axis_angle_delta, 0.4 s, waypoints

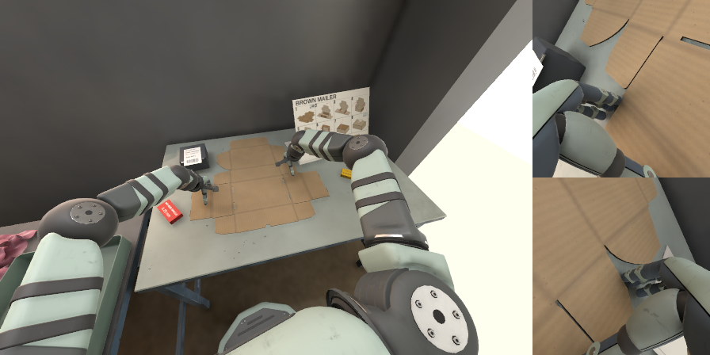R 641 -373 795, -12 -12 -99, 98 -18 -9, 81, tips 13 -10 103, 18 90 104, 4 95 105, -11 90 102. L 640 22 796, -8 4 -100, -95 32 9, 81, tips 13 11 103, 18 -89 104, 3 -93 105, -11 -90 102. Base. Head -23 48. Camera 128 -32 1408, 61 -26 -75, -39 -92 0

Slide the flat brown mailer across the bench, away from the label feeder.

right position: -5.4 0.8 -0.1; rotation: 0.24 0.97 0.08 1.0; thumb: 0.0 0.0 0.0; index: 0.0 -0.1 0.0; middle: 0.0 -0.8 0.1
left position: -5.3 1.0 -0.1; rotation: 0.28 0.96 -0.07 0.7; thumb: 0.0 0.0 0.1; index: 0.0 0.1 0.1; middle: 0.0 0.5 0.1; ring: 0.0 0.0 0.0
base: 0.0 0.0 0.0
